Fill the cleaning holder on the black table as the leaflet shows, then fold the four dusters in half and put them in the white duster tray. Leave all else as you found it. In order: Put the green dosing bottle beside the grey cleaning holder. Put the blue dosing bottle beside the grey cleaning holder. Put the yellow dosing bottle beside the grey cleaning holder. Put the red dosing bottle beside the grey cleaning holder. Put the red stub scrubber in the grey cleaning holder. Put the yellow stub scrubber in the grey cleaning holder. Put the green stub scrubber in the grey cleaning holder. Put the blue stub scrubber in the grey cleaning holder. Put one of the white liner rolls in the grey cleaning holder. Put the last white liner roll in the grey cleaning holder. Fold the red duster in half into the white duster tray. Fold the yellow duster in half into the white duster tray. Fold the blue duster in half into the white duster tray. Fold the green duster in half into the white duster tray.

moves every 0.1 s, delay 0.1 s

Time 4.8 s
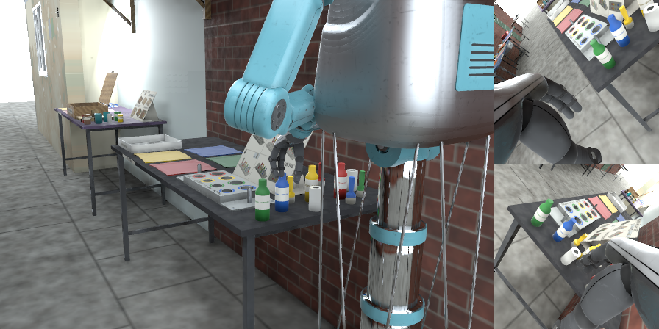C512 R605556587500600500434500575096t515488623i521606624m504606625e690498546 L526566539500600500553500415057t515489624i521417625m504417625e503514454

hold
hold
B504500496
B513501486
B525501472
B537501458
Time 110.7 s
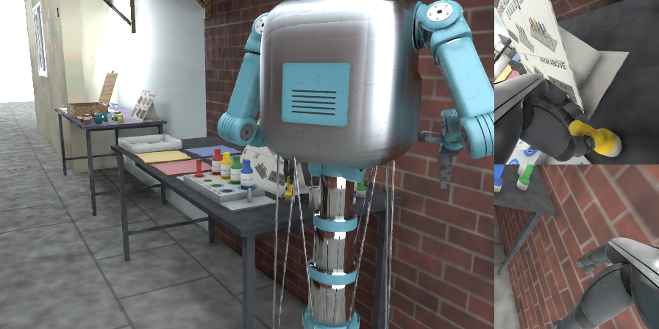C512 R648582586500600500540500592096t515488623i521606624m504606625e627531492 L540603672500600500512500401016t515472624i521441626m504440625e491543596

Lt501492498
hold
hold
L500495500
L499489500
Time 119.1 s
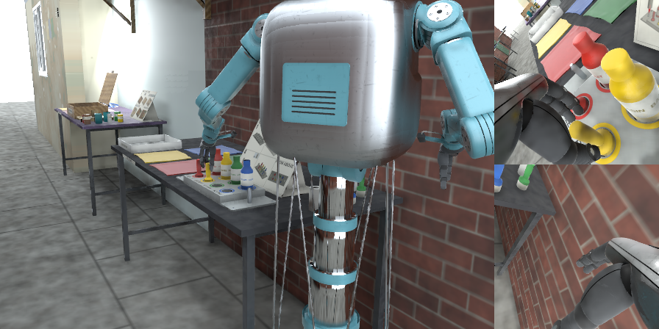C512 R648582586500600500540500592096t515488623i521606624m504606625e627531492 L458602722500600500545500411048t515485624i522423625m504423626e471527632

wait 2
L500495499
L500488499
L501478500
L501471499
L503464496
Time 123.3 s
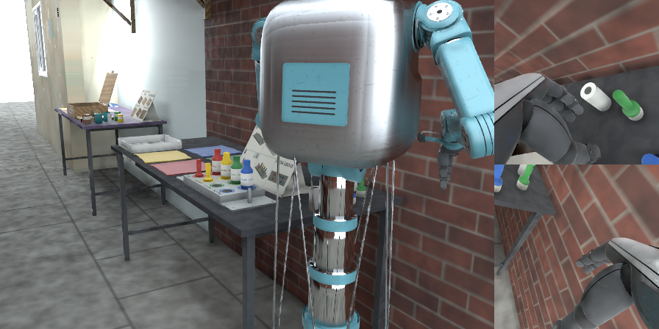C512 R648582586500600500540500592096t515488623i521606624m504606625e626531492 L597583688499600499467499406048t515484625i522422625m504422626e522543635

L534513513500504499500e528487515
L526516510
L517514506
L510510504
L505506502
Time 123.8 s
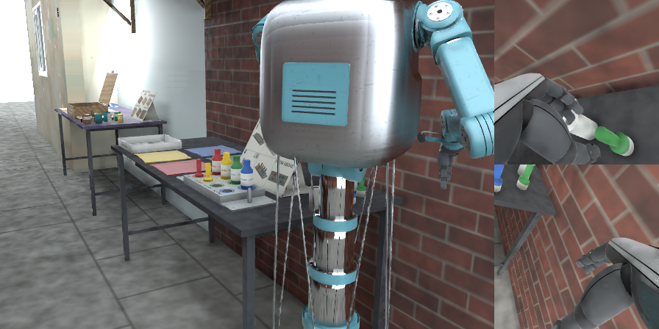C512 R648582586500600500540500592096t515488623i521606624m504606625e626531492 L613589694499600499461499408048t515484625i522422625m504422626e536536643

hold
hold
hold
L500503500
L500506500
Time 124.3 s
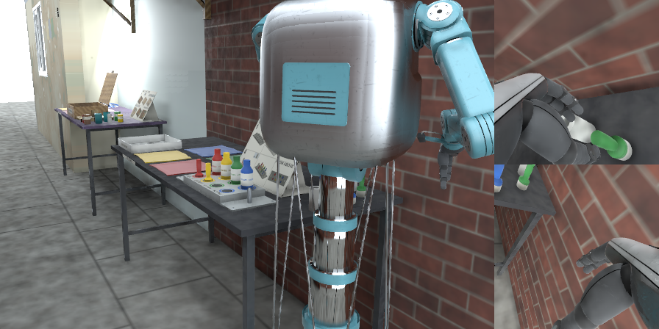C512 R648582586500600500540500592096t515488623i521606624m504606625e626531492 L614591695500600500461500408048t515484625i522422625m504422626e538535643

L500510499
L500513499
L500515499
L500515499
L499515499
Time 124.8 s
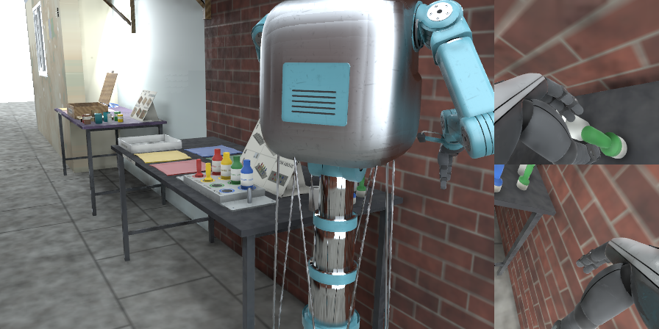C512 R648582586500600500540500592096t515488623i521606624m504606625e627531492 L614598695500600499461499408048t515484625i522422625m504422626e539536642

L500514500
L500511500501501500500
L500507500
L500504499500500500500
hold
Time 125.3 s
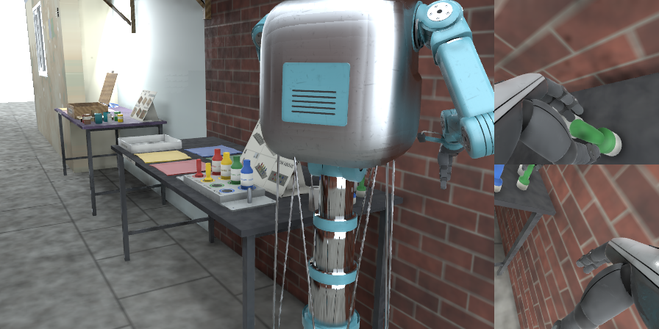C512 R648582586500600500540500592096t515488623i521606624m504606625e627531492 L614603694500600500460500408048t515484625i522422625m504422626e541536641

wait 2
Lt500494500i499505500m500506500
hold
Lt500494500i500505500m500506500
Lt500495500i500505500m500506500
Lt500496500i500505500m500506500
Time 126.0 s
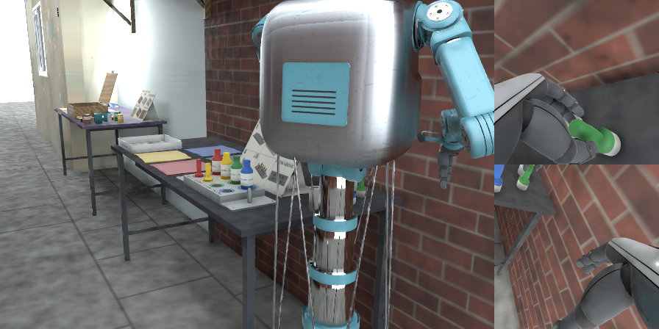C512 R648582586500600500540500592096t515488623i521606624m504606625e626531492 L614603694500600500461500408037t515479625i521426625m504428626e541535641

Lt500496500i500505500m500506500
Lt500496500i500505500m500506500
Lt500495500i500505500m500506500
Lt500495500i500505500m500506500
Lt500495500i500505500m500506500
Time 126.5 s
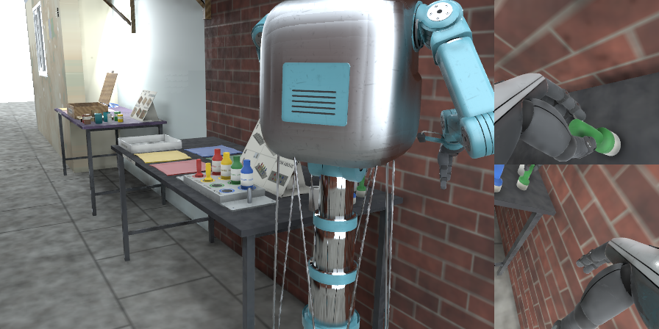C512 R648582586500600500540500592096t515488623i521606624m504606625e627531492 L614603694500600500461500408023t516473625i521434625m504437626e541536641

Lt500495500i500505500m500506500
Lt499500500i500505500m500501499
Li500503500
Lt500493498i500502499m501504498
Lt501488497i500503499m501505499
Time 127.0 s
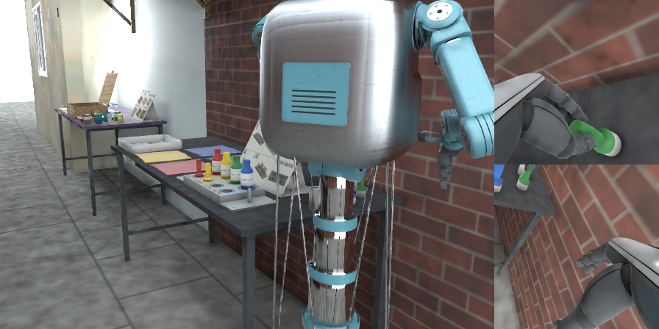C512 R648582586500600500540500592096t515488623i521606624m504606625e627531492 L614603694500600500461500408017t515472625i521440626m504440626e541535641

Lt501489498
Lt500491498i500503499
hold
Lm500505498
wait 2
L499495500
L499489500
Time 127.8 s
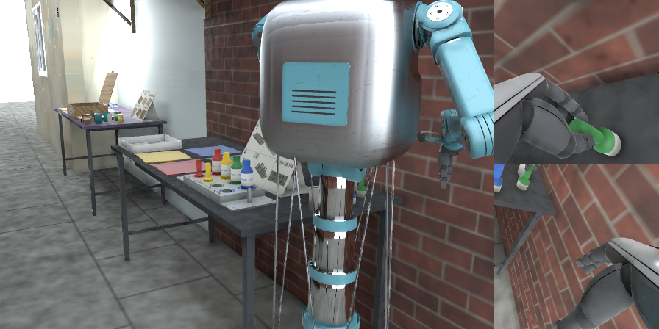C512 R648582586500600500540500592096t515488623i521606624m504606625e627531492 L614603694500600500461500408015t516470625i521439625m504441626e541536641

L499481501
L498473500
L494465499
L489462497
L479469493500497500500t501490497i499505498e475503506
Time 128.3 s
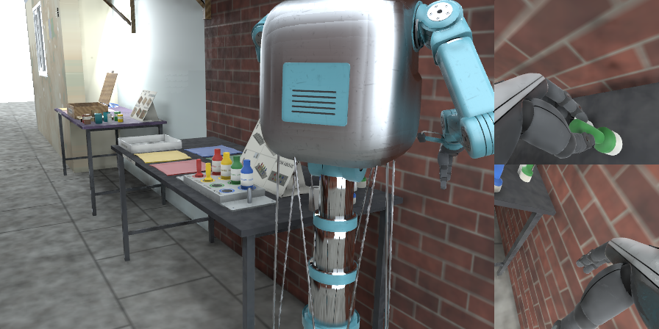C512 R648582586500600500540500592096t515488623i521606624m504606625e627531492 L613591694500600500461500408015t516470625i521439625m504441626e536537642

L470478489500495500500t501489497e468504504
L463487487500494501500i499506498m500506498
L460493486499494501500
L459496485499494500500
L459497485500494500500t500489497
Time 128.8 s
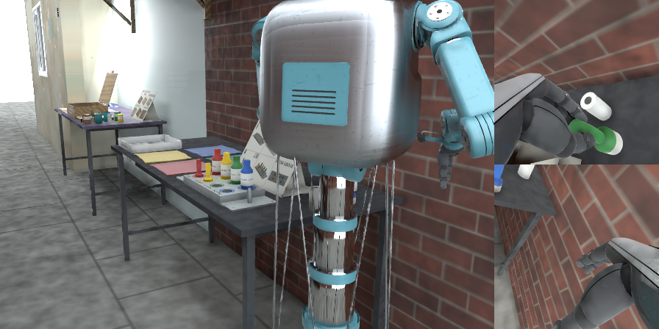C512 R648582586500600500540500592096t515488623i521606624m504606625e627531492 L597580688500600500468500405014t516469625i521439625m504441626e519540641

L459497485500494501500
L460497485499495501500
L460497486500495500500
L459497487500494500500e463495489
L458498488500493501500e464493490
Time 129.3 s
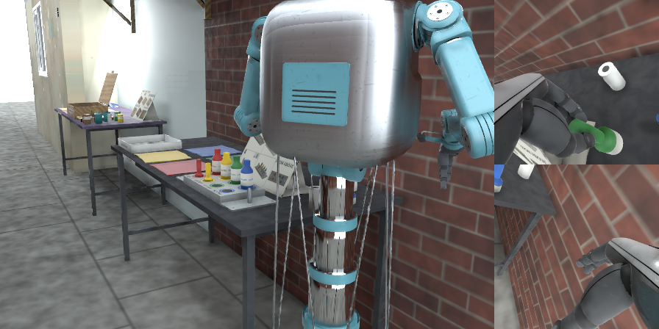C512 R648582586500600500540500592096t515488623i521606624m504606625e627531492 L575578680501600500478501402014t516469625i521439625m503441626e499541633

L458498489500492501500
L458499490499490501500
L458500491499490500500
L458500492500490500500
L458500492500490501500t498491498i500505499m501505498
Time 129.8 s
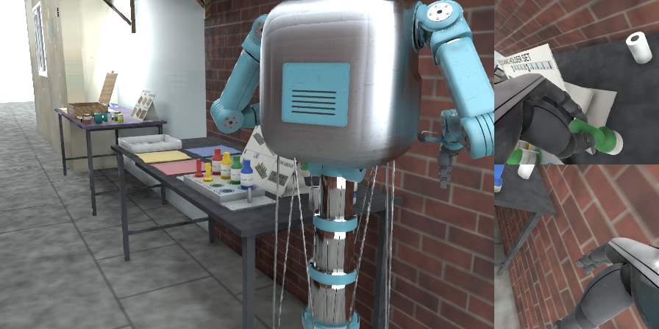C512 R648582586500600500540500592096t515488623i521606624m504606625e627531492 L552577674501600500494500400014t516469625i521439625m503441626e480536626

L458500492500490501500t498492498i500504499m501504498
L458500492500490501500e469478486
L458500492500490500500
L457500493500490500500t500492498
L457500494500489501500
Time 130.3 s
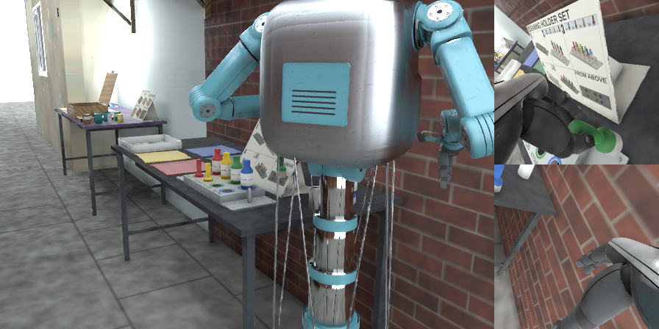C512 R648582586500600500540500592096t515488623i521606624m504606625e627531492 L529577670500600500513500401015t515470625i521440625m504441626e463525617

L457501496500488501500t500490497m500505498
L458501499500489501500t500489497i500505498e481475485
L458501503500491501500m500506498
L458501508500492500500t500491498m500505498
L458502512500493500500t500492498i500503499
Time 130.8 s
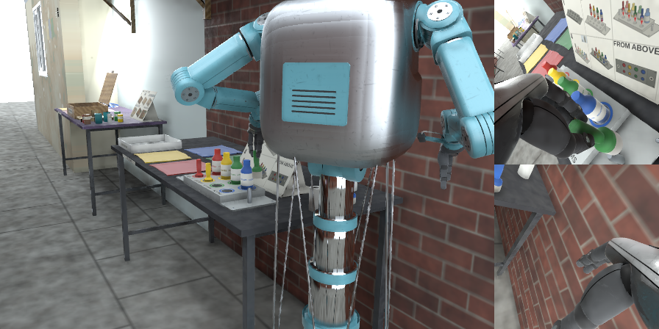C512 R648582585500600500540500592096t515488623i521606624m504606625e626531492 L505577668500600500532500405014t515469625i521440625m504441626e452511608

L460502515500493501500t500491498i500504499e494490488
L462502519501492501500t500492498i500503499e503505483
L465503524501494500500e509515484
L469504528500496500500e506511499
L474506533t500491498i499504499m501505498e501503516
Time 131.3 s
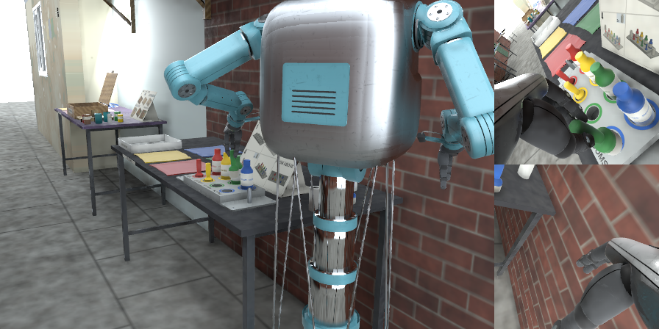C512 R648581586500600500540500592096t515488623i521606624m504606625e627531492 L484579678500600500544500410014t515470625i522440625m503441626e450509600

L478506537t500490497i499505499e499499526
L480507538t500489497e500499528
L481508536e502501527
L485513528e504504522
L490518518m500506498e506507516
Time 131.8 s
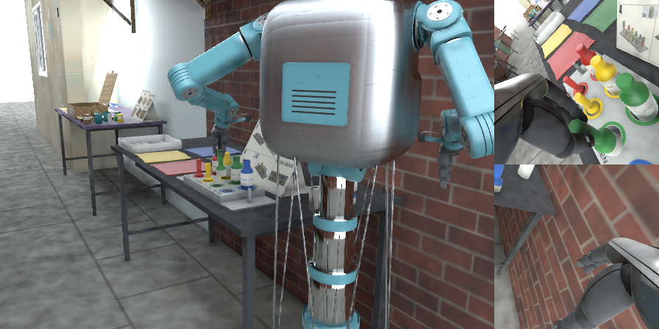C512 R648582586500600500540500592096t515488623i521606624m504606625e627531492 L472583697500600499545499411014t515469625i521440625m504441626e451509613

L495517509e506508509
L498513504e505507504
L500507501t501491498m501505498e503504501
Lt500492498i500504499
hold
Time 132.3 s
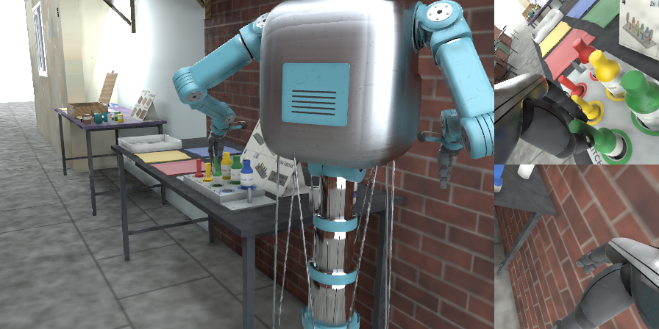C512 R648581586500600500540500592096t515488623i521606624m504606625e627531492 L469590702500600500545500411014t516469625i521440625m503441627e453512618

hold
L499501499
L498503499
L498505499
L498505500
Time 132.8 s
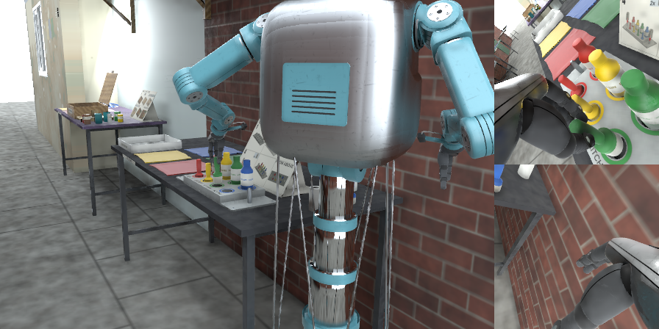C512 R648582586500600500540500592096t515488623i521606624m504606625e627531492 L468591702500600500545500411014t516470625i521440626m504441627e454513618

L498505500
L499506500
L500506500
L500505500
L500505500
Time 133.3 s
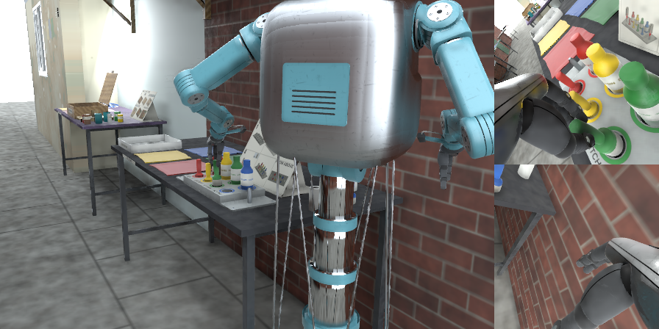C512 R648582586500600500540500592096t515488623i521606624m504606625e627531492 L468594702500600500545500411014t516470625i521440626m504441627e455514618

L500506500
L500506500
L500506500
L500505500
L500505500
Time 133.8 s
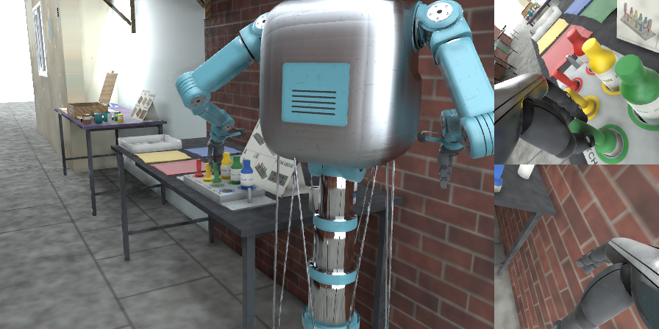C512 R648582586500600500540500592096t515488623i521606624m504606625e627531492 L468597702500600500545500411014t516470625i521440626m504441627e456516618

L500505500
L500506500
L500506500
L500504499
L500503499
